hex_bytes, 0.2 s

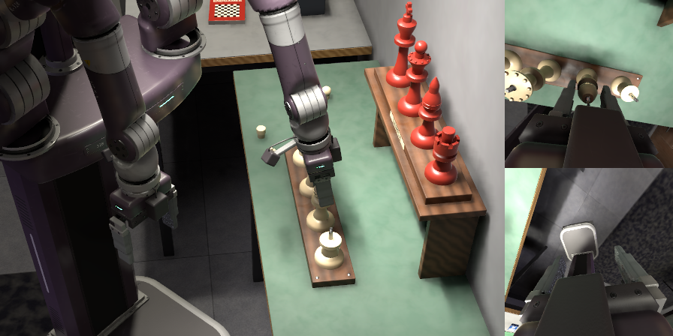R -198 961 910, 0 100 0, -64 0 -77, 94. L 118 1050 1116, 18 98 2, 15 -1 -99, 49. Base. Camera 1163, -1 66 75, 100 2 0

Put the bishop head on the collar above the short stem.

800800800800800800000803803804800800800708800800800
